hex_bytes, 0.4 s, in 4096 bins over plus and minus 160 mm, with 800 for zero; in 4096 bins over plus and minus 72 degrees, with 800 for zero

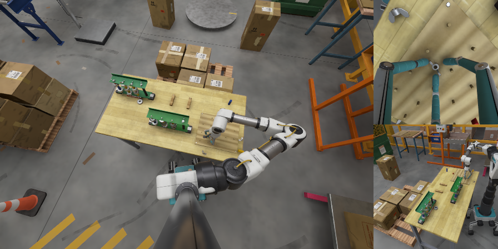R 185 1022 280, 0 100 1, 4 -1 100, 36, tips 0 -24 199, 21 13 199, -21 12 200. Base. Camera 1047, 0 93 36, 100 0 0

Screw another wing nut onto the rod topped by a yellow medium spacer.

7FE805803800800800DD680086D8007A57C78018637C6801800800800
